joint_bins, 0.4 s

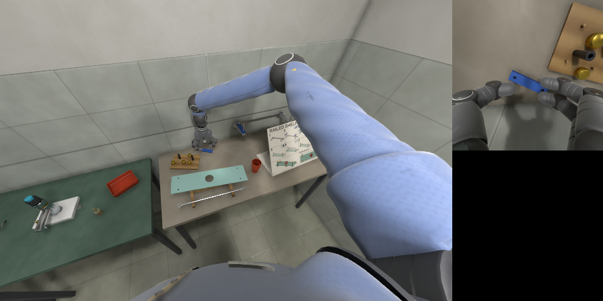R joints 93 9 -119 78 -62 4 68, 862 29 48, 7 -2 -100, -3 100 -2, 40, tips 0 -32 159, 15 31 160, -15 31 160. Torso joints 801. Base. Camera 138 -14 795, 67 -9 -74, -14 -99 0

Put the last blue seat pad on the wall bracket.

133 127 120 130 135 136 73 62 128 131 125 128 127 128 128 128 129 128 128 128 128
